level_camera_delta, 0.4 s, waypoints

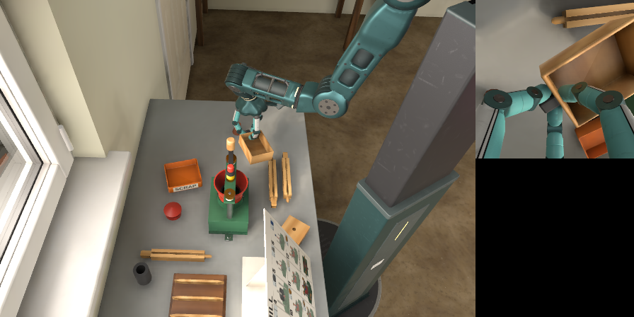R 63 939 868, 0 98 -20, -61 -16 -78, 12, tips 0 -14 152, 11 6 150, -14 8 151. Base. Camera 1042, 2 78 63, 100 -3 0

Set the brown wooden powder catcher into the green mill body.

R501479499511442509488t500522487i478488485m526483481 B500500500
